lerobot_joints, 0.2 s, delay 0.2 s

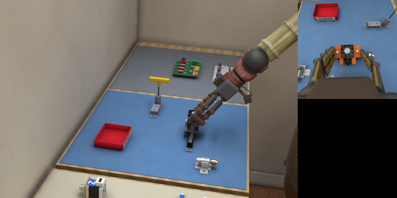R joints -33 -38 76 95 -51 15 66, 501 241 85, 60 15 -79, 24 -97 0, 79. Torso joints 134. Camera 54 1682 844, 36 -83 -43, -91 -42 4
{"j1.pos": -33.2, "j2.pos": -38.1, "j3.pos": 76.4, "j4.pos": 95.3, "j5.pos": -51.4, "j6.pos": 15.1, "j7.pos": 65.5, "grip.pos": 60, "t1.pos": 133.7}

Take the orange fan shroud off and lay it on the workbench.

{"j1.pos": -33.2, "j2.pos": -37.8, "j3.pos": 75.0, "j4.pos": 96.1, "j5.pos": -50.5, "j6.pos": 15.4, "j7.pos": 64.6, "grip.pos": 56, "t1.pos": 133.7}
